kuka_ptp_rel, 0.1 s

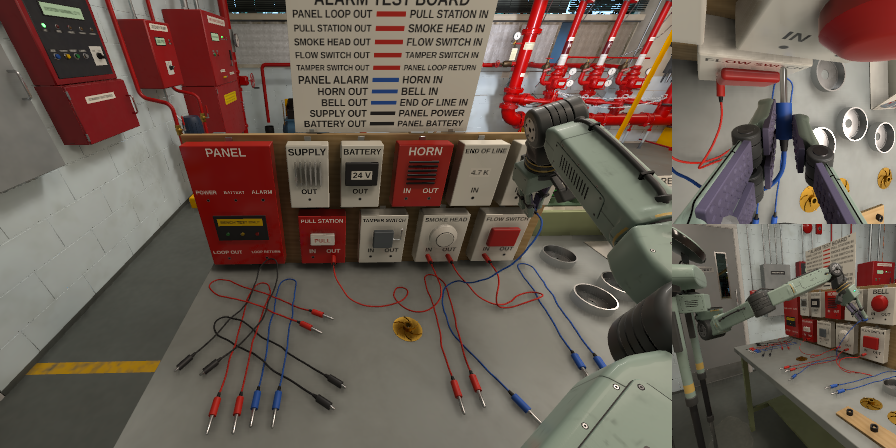R joints 53 108 -80 60 79 -82 -10, 915 -292 261, 47 -29 -84, 22 -88 43, 13. Torso joints 596. Base. Camera 243 21 568, 82 20 -53, 24 -97 0

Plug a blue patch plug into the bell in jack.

PTP_REL {A1 -1.05, A2 -0.09, A3 -0.07, A4 -1.60, A5 -0.07, A6 0.03, A7 -0.61}
GRIP(0.0)
